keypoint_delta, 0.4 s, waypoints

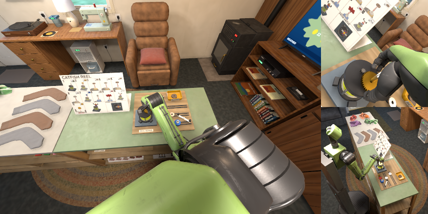R -90 617 406, 0 100 0, -47 0 88, 59, tips 16 10 124, 24 83 126, 6 84 126, -10 40 61. Base. Head -31 56. Camera 759, 0 83 56, 100 0 0

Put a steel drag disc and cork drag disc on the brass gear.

R500442501497501504504501495t499504500i500496500m500495500r500500504 B500500500 E500500
